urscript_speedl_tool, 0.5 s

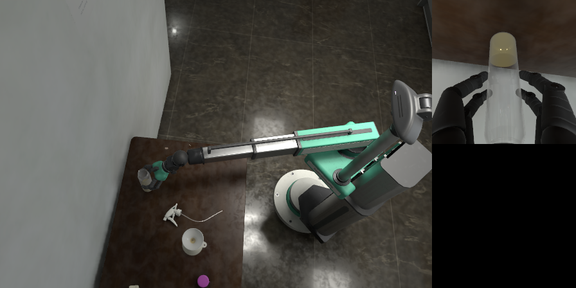R -245 1565 543, -71 68 -21, 28 0 -96, 50, tips 18 -33 147, 18 33 147, -18 30 147, -18 -30 147. Camera 1667, 6 90 43, 100 -6 0

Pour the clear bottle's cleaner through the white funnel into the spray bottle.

speedl(in_tool([0.000, 0.000, 0.000, 0.00, 0.00, 0.00]), a=5)
rq_move(193)
set_thumb([0.000, 0.041, -0.009])
set_index([0.000, -0.055, -0.016])
set_middle([0.000, -0.043, -0.017])
set_ring([0.000, 0.054, -0.015])
